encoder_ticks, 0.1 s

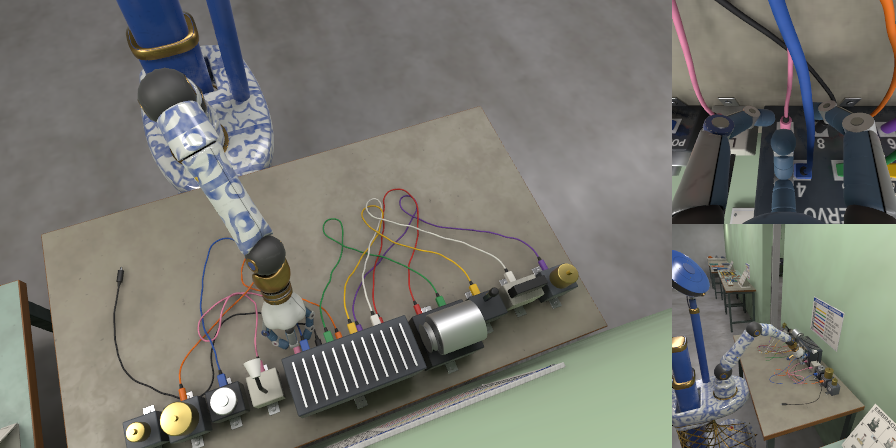R joints 2 31 15 94 -32 25 -26, 679 79 47, 55 0 -84, 42 87 27, 34, tips 0 -20 142, 30 17 146, 17 -10 96. Torso joints 402. Base. Camera 857 83 1086, -37 15 -92, 34 94 2
2071,2406,2222,3123,1688,2332,1754,34,0,-20,142,30,17,146,17,-10,96,402,0,0,2048

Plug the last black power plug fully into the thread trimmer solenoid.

2070,2406,2221,3123,1687,2332,1754,20,0,-4,141,17,9,148,17,-10,95,402,0,0,2048
